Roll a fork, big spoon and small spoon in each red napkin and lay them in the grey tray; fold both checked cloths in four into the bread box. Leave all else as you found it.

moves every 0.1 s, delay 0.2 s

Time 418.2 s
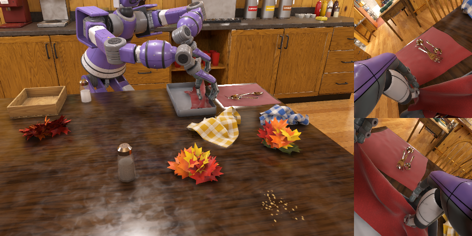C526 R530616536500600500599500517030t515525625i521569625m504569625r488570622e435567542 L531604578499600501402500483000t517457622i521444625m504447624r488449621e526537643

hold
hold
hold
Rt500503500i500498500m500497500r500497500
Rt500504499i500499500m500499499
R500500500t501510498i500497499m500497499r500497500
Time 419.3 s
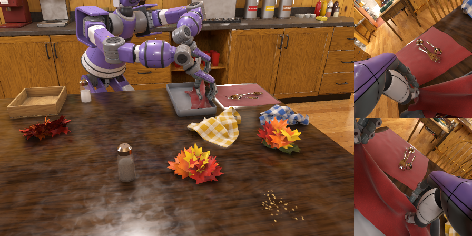C526 R530617537500600500599500517021t515530624i521566625m504566625r488566622e433566542 L531604578500600501402500483000t517457622i521444625m504447624r488449621e526537643

Rt500503499i500497499m500498499r500496500
Rt500499500i500501500m499500500r500499500
Rt500503499i500498500m500499500r500498500
Rt500497501i500501501r500500499
Rt500499501i500498501m500497500r500499500
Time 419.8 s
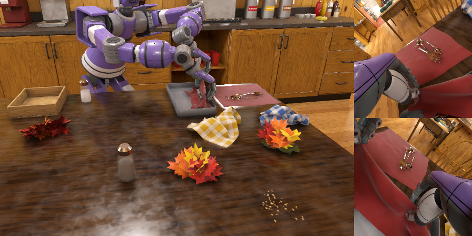C526 R530617537500600500599500517014t515534623i521564624m504563625r488561622e433566542 L531604578500600501402500483000t517457622i521444625m504447624r488449621e526537643

Ri500497500
Rt500501500i500499500m500499500r500498500
Rt501509498i500496499m500498500r500497500
Rt500503500i500496500m500497500r500498500
hold
Rt500499500i500501500m501500500r500497500
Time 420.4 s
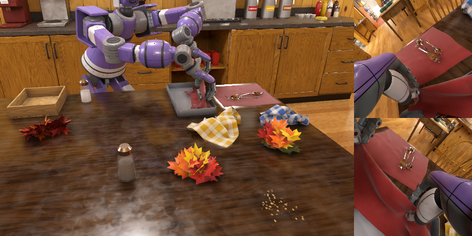C526 R530617537500600500599500517011t515535624i521562625m504560625r488559621e433566542 L531604578499600501402500483000t517457622i521444625m504447624r488449621e526537643

Rt500508498i500497499m500498500r500496500
Rt501514495i500493497m500496498
Rt501514495i500492497
Rm500496499
hold
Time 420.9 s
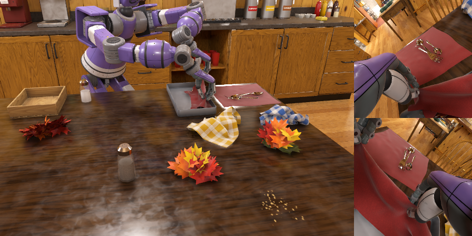C526 R530617537500600500599500517000t516542623i521557624m504557625r488554622e433566542 L531604578499600501402500483000t517457622i521444625m504447624r488449621e526537643

Ri499493498
Rt501511496r500499500
hold
Ri500492497
Rt501512495r500499500
Rm501496498
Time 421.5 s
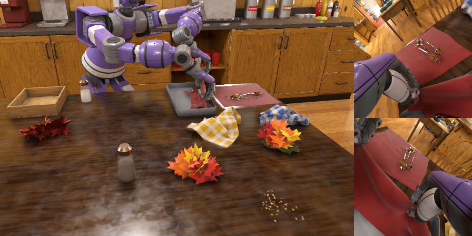C526 R530617537500600500599500517000t516542623i521557624m504556625r488553622e433566542 L531604578499600501402500483000t517457622i521444625m504447624r488449621e526537643

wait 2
R501498500m500496498
R502496500
R504494499
R505493499
R505493499
R505493499
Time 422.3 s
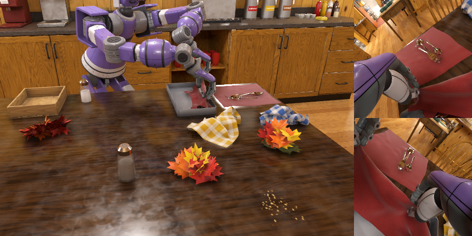C526 R530615537500600500599500517000t516542623i521557624m504556625r488553622e434565542 L531604578500600501402500483000t517457622i521444625m504447624r488449621e526537643

R506492499
R506492499
R506492499
R507493500
R507493500
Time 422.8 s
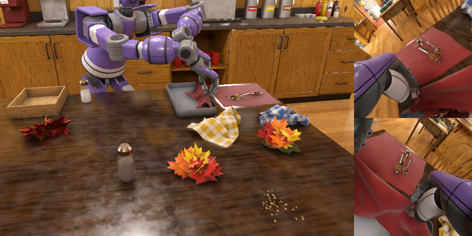C526 R533611536500600500599500517000t516542623i521557624m504556625r488553622e438563544 L531604578500600501402500483000t517457622i521444625m504447624r488449621e526537643

R507494500
R507493500
R507493500
R506495500
R504497500
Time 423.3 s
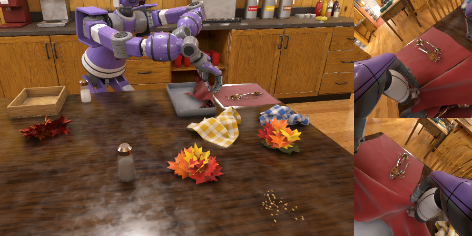C526 R537608536500600500599500517000t516542623i521557624m504556625r488553622e442561547 L531604578500600501402500483000t517457622i521444625m504447624r488449621e526537643

R502498500
hold
hold
hold
hold
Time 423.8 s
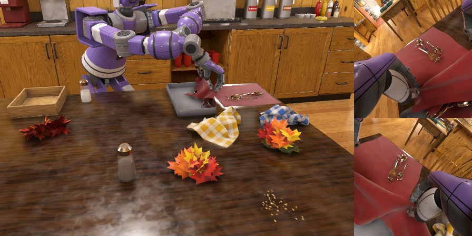C526 R539606536500600500599500517000t516542623i521557624m504556625r488553622e444560548 L531604578500600501402500483000t517457622i521444625m504447624r488449621e526537643

hold
hold
hold
hold
hold
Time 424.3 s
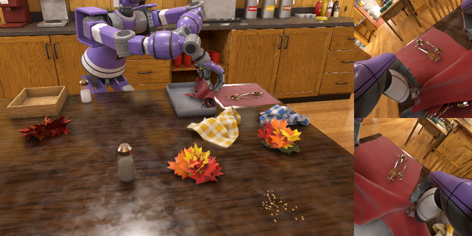C526 R539606536500600500599500517000t516542623i521557624m504556625r488553622e444560548 L531604578499600501402500483000t517457622i521444625m504447624r488449621e526537643

hold
hold
hold
hold
hold
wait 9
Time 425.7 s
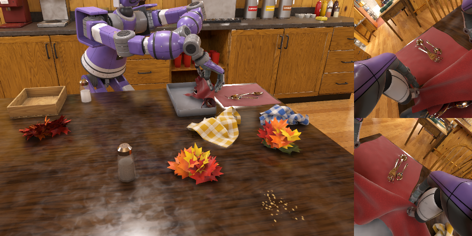C526 R539606536500600500599500517000t516542623i521557624m504556625r488553622e444560548 L531604578499600501402500483000t517457622i521444625m504447624r488449621e526537643

hold
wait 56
R499501500
R497503500 L500500501
R494505500
R492506501 L501501502
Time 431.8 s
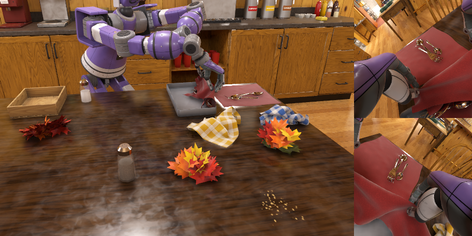C526 R539606536500600500599500517000t516542623i521557624m504556625r488553622e444560548 L531604578499600501402500483000t517457622i521444625m504447624r488449621e526537643

R491507501
R492507502 L500501502
R492507501 L500501502
R492508501 L500502502
R492508501 L500502502
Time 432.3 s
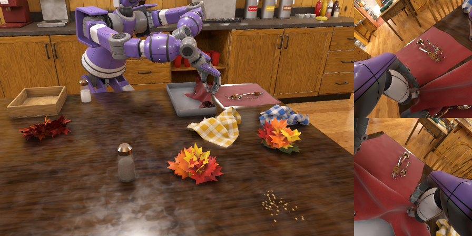C526 R535610536500600500599500517000t516542623i521557624m504556625r488553622e439563545 L531605578499600500402500483000t517457622i521443625m504447624r488449621e527537644

R493508502 L501502503
R493508502 L501502503
R493509503 L501502503
R493509502 L501503503
R494508502 L501503503
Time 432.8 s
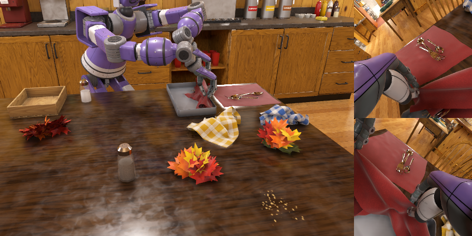C526 R531614537500600500599500517000t516542623i521557624m504556625r488553622e435565542 L531606580499600501401500483000t517457622i521443625m504447624r488449621e527538645

R495506502 L501502503
R496504502 L500501502
hold
R499501500
hold
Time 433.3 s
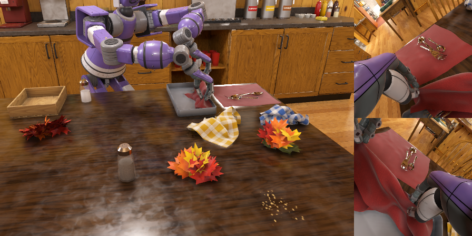C526 R528617538500600500599500517000t516542623i521557624m504556625r488553622e431567541 L531607581500600500402500483000t517457622i521443625m504447624r488449621e528538646

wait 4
Rt501511496i499493498m500497499
Rt500503498i499499499m500502499r500505500
Rt499490501i500508500m500510500r500513500
Rt499483502i500512501m500513501
Rt499482502i500512501m500511501r500508499
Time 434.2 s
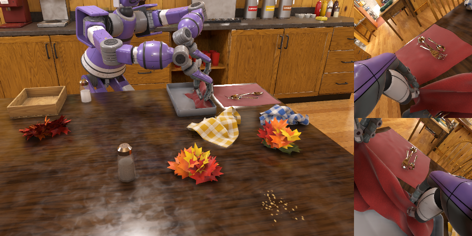C526 R528618538500600500599500517000t516542623i521557625m504556625r488554622e431567541 L531607581499600501402500483000t517457622i521443625m504447624r488449621e528538646

Rt500489501r500507500
Rt500496500i500502500
hold
hold
hold
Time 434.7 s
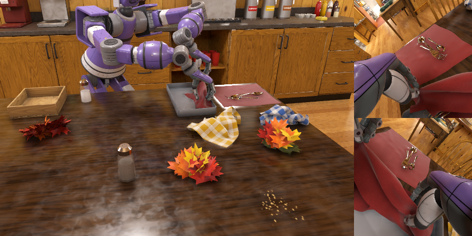C526 R528618538500600500599500517031t515524624i521570625m504570625r487569622e431567541 L531607581499600501402500483000t517457622i521443625m504447624r488449621e528538646

R500499500 L500500501500501500500
R499497500 L501500501500503500500
R498494500e497494497 L501500500500506500500
R497492500 L501501500500509500500
R495490500 L501501501500511500500e504496511
R495489500 L501500501499513500500
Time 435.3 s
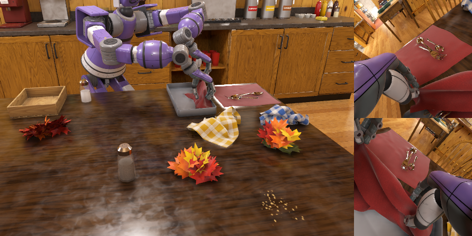C526 R527616539500600500599500517031t515524624i521570625m504570625r487570622e430566540 L532607581499600501401500487000t517457622i521443625m504447624r488449621e528538647

R495489500 L501500501499513500500
R494490501 L501501502500513500500
R492490503500499500500 L502501501500513500500
R489492506500498500500 L502501501500513500500
R487495509500496500500 L502501501500514500500
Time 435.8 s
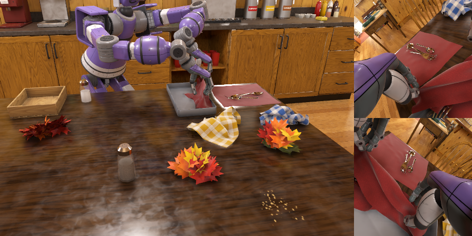C526 R525611539500600500599500517031t515524624i521570625m504570625r487570622e428563538 L532607582500600500400500510000t517457622i521443625m504447624r488449621e531537653

R485497512500495500500 L502501502500514500500e503498512
R483498514500495500500 L502501502500513500500
R483498514500495500500 L502500502500513500500
R483498514501495500500e484497495 L503500502499513500500
R483499514501495500500 L503501502499513501500
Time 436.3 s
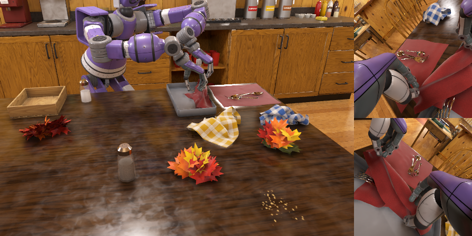C526 R517608544501600500597500523031t515524624i521570625m504570625r487570622e420563535 L533608583500600501406500534000t517457622i521443625m504447624r488449621e533537659

R484499513500495500500 L502501501500512501500
R486500511500495500500 L502501501500510500500
R490500508 L501501501500507500500
R494500505501498500500 L501501501500504500500
L500500500500502500500
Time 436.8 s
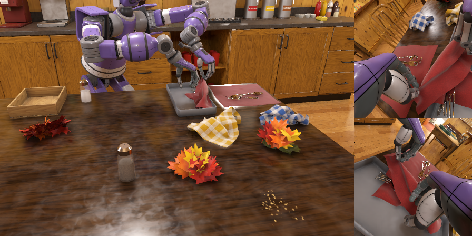C526 R509608551501600500595499532031t515524624i521570625m504570625r487570622e413563533 L534608583500600500416500554000t517457622i521443625m504447624r488449621e535537666

hold
R500500500
hold
hold
hold
hold
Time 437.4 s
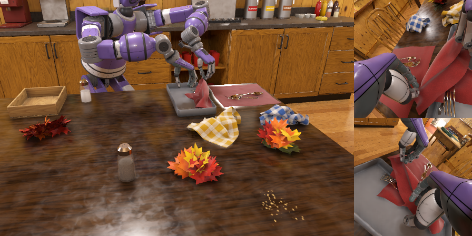C526 R508607552501600500594499534031t515524624i521570625m504570625r487570622e412563533 L535608583500600500418500557000t517457622i521443625m504447624r488449621e535538667

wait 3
R501502504t500502500i500499500m500499500r500499500
R502504508t500505500i500498500
R503507512t500501500i500499500
R504508514
R504509516
R504508517
R503509517
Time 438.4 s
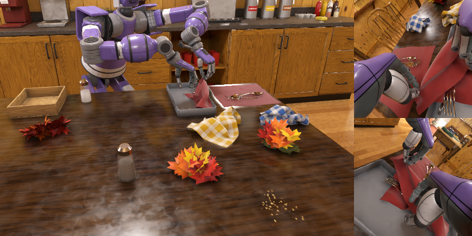C526 R509610557501600501594499534028t515526624i521568625m504569625r487569622e413564533 L535608583500600500418500557000t517457622i521443625m504447624r488449621e535538667

R503509516
R504509515
R504510515
R504512512e507503503
R504515508
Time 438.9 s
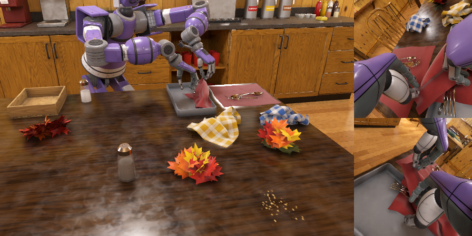C526 R511615565501600500594499534029t515525624i521568625m504569625r487569622e417567535 L535608583500600500418500557000t517457622i521443625m504447624r488449621e535538667

R504513504
R502511503
R501505501
hold
hold
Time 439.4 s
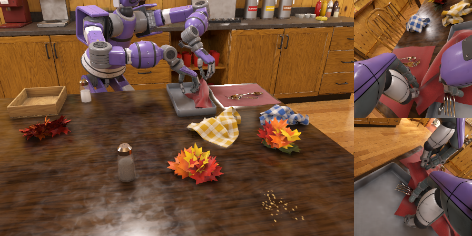C526 R513621569501600500594499534029t515525624i521568625m504569625r487569622e420570536 L535608583500600500418500557000t517457622i521443625m504447624r488449621e535538667

hold
R500500500
hold
R500501500
R500502500
R500503500
R500505500
R500506500
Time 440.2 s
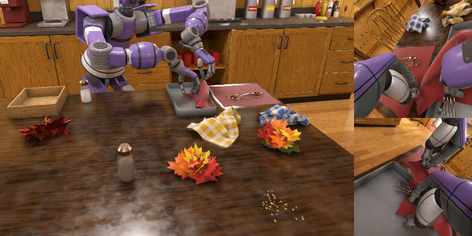C526 R513622569501600501594499534029t515525624i521568625m504569625r487569622e420570537 L535608583500600500418500557000t517457622i521443625m504447624r488449621e535538667

R500506500
R500505500
R500505500
R500500500
hold
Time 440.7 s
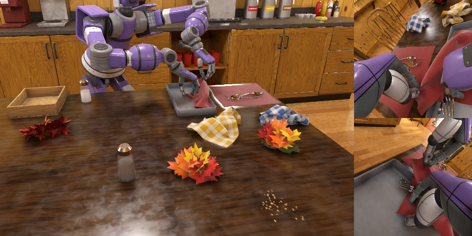C526 R513624569502600501594498534028t515525624i521568625m504569625r487569622e420571537 L534608583500600500418500557000t517457622i521443625m504447624r488449621e535538667

hold
hold
hold
hold
hold
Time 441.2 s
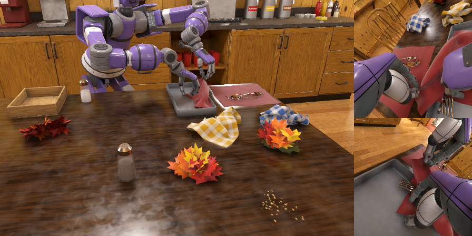C526 R513624569501600501594499534028t515525624i521568625m504569625r487569622e420571537 L535608583500600500418500557000t517457622i521443625m504447624r488449621e535538667

hold
R500502500
R500503500
R500504500
Rt500501500r500496500
Rt501506499i500497500m500498500r500494500
Rt501512497i500494499m500497499r500495500
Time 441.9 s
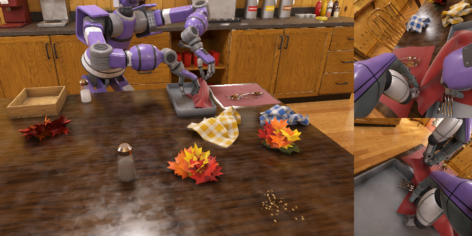C526 R513624569501600500594498534028t515525624i521568625m504569625r487569622e420572537 L534608583500600500418500557000t517457622i521443625m504447624r488449621e535538667

Rt502517496i500491498m500495499
R499504500t501512497r500498500
Rt501511497i500493498m500496499r500498500
R499503500t500504499i500497499r500497500
Rt499498501i500499500m500499500r500497500
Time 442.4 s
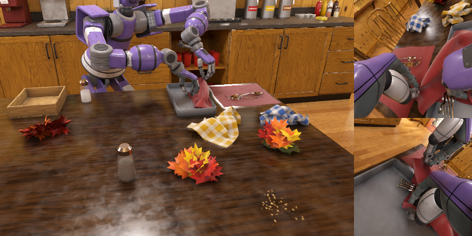C526 R513625569502600501594498534008t516540621i521561624m504564624r488563622e420572537 L535608583500600500418500557000t517457622i521443625m504447624r488449621e535538667

R499503500t499494502i500501501m500500501
R499504500t499493503i500502502r500498500
Rt499494502i500503501m500501501
Rt500495502i500503502r500498500
Rm500501501r500499500
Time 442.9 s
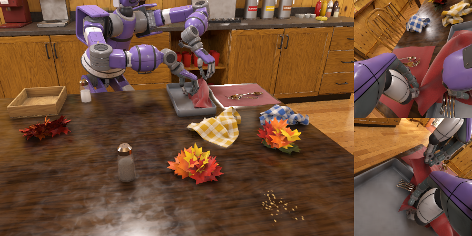C526 R513625569502600501594498534007t516538622i521558624m504561624r488559622e420572537 L534608583500600500418500557000t517457622i521443625m504447624r488449621e535538667

Rt500494502i500504502r500502500
R499504500t499494502r500505500
Rt499493502i500506502
Rt500497501i500503501r500499500
Rt500503500i500499500m500499500r500495500
R499504499t501509497i500495498m500497499
Rt501509497
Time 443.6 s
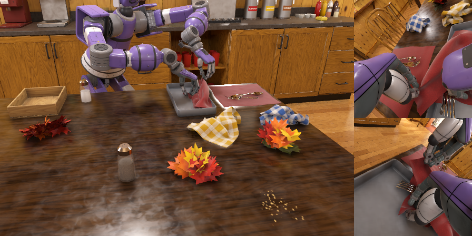C526 R513625570502600501594498534011t515535624i521560625m504562625r488562622e420572537 L534608583500600500418500557000t517457622i521443625m504447624r488449621e535538667

Rt501513496i500493498m500496499r500498500
Rt501511496i500494498m500497499
R499503500t501511495i500493498
Rt501510496m500498499r500499500
R499504500t501511496m500498500
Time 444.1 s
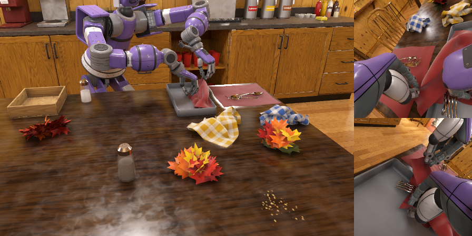C526 R513625569502600501594498534000t516542622i521556624m504558624r488556622e420572537 L534608583500600500418500557000t517457622i521443625m504447624r488449621e535538667

Ri499492498
Rt502512495m500497499r500499500
Ri499491497
Rt502513495m500497499r500498500
hold
R499504500
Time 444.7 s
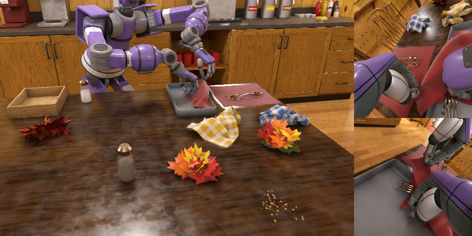C526 R513625569502600501594498534000t515543622i521555624m504556623r488554622e419572537 L534608583500600500418500557000t517457622i521443625m504447624r488449621e535538667

Ri500490497
Rt502514494m500497499
hold
R499504500r500499500
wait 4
R499503500
R499502500500500500500
R500501501500501499500i499490496 L501501500
R500499501501501498500 L501502500
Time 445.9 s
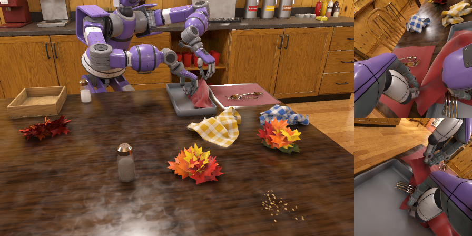C526 R513625569502600501594498534000t515544622i522555625m504554623r488552622e419572537 L534608583500600500418500557000t517457622i521443625m504447624r488449621e535538667

R500496501501501496500 L502502500
R501494501502501495500 L502502500
R501494502502501496500t502514494 L502502501
R501494501502501496500 L502503501
R502494501502502494500 L502503501
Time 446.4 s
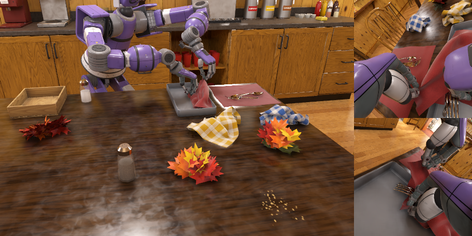C526 R513623570507600502594493532000t515544622i522555625m504554623r488552622e417573536 L535609583500600500418500557000t517457622i521443625m504447624r488449621e535538668

R503495502502502493500m500497499r500499500 L502503500
R504495503502502492500 L503503500
R504496503503502491500 L503504501
R504497503503502490500 L503504501
R505497503503502489500 L503503501
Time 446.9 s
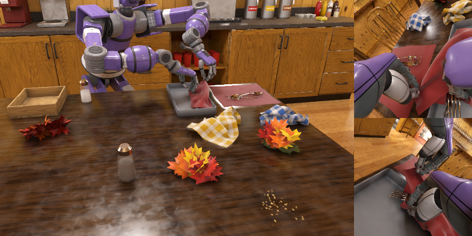C526 R515620571518598505594481529000t515544622i522555625m504554623r488552622e414575536 L536610584500600500418500557000t517457622i521443625m504447624r488449621e535539668

R506497503503502489500 L503503501
R506499504503502490500 L503503501
R506500503503502491500 L502502500
R506502503502502491500 L502502500
R507502503502503491500 L501502500
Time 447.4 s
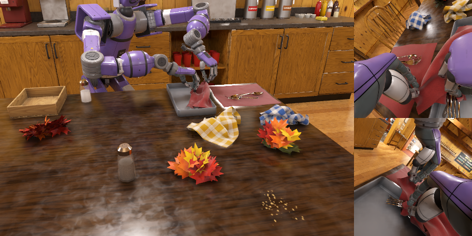C526 R519618573536593509590463524000t515544622i522555625m504554623r488551622e409581537 L538612584500600500418500557000t517457622i521443625m504447624r488449621e536540668

R507503504502503491500
R506502503502502492500 L501501500
R505502503502501493500 L501501500
R504502502501501495500
R502501501501501497500 L500501501
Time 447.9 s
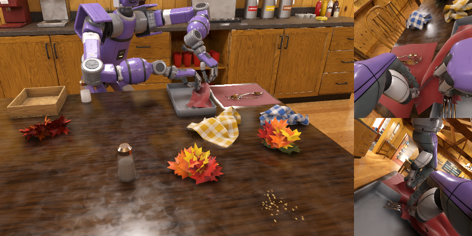C526 R522619574549586511584450519000t515544622i522555625m504554623r488551622e407590541 L538613584500600500418500557000t517457622i521443625m504447624r488449621e536541668

hold
R500500500500500499500
hold
hold
hold
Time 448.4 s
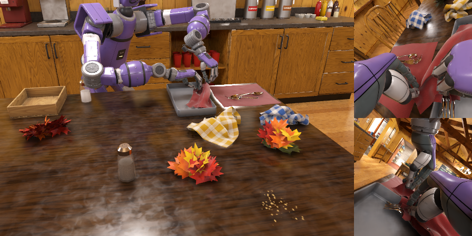C526 R524619575555583512581444517000t515544622i522555625m504554623r488551622e407593543 L539613584500600500418500557000t517457622i521443625m504447624r488449621e536541669

hold
R500500501t502508497i499494497m501500500r500503500
R501500501t501496501i499502500m500505502r500508500
R501499501t500488503i499507501m500508502r500510500
R502498501t501487503i499507501m500508502r500508500
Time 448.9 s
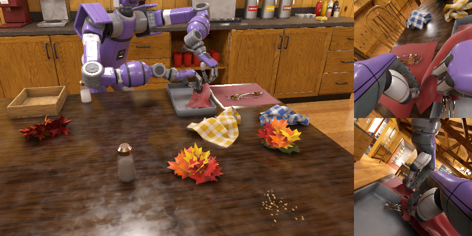C526 R524619575555583512581444517000t515544622i522555625m504554623r488552622e407593543 L539613584500600500418500557000t517457622i521443625m504447624r488449621e536541669

R502498501500500499500t500489502
R502499501m500501500r500502500
R502500501501500499500
R502500502501501497500t500496501
R502500502501501496500
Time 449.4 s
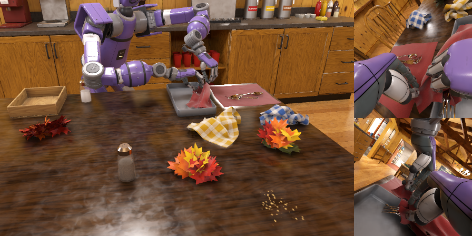C526 R525618576556582512580443517015t515533624i521562626m504563626r488562622e407593543 L539613584500600500418500557000t517457622i521443625m504447624r488449621e536541669

R503500502501500495500t501496500
R503500501501500494500t501497500
R503500501501500494500
R502501501501500496500t501499500
R501501501501500497500
